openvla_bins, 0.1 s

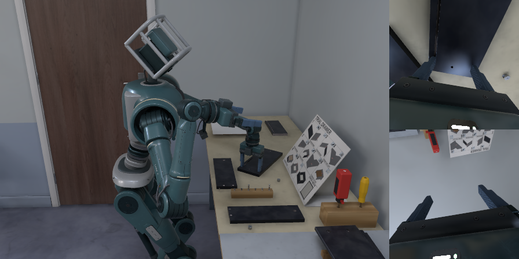R 172 -42 1117, 90 8 42, -36 -38 85, 110. L 279 185 1720, 0 94 35, 81 21 -55, 84. Base. Camera 829, -1 -93 -36

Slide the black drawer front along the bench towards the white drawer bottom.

128 128 128 128 128 128 255 127 125 137 128 136 131 195 128 128 128
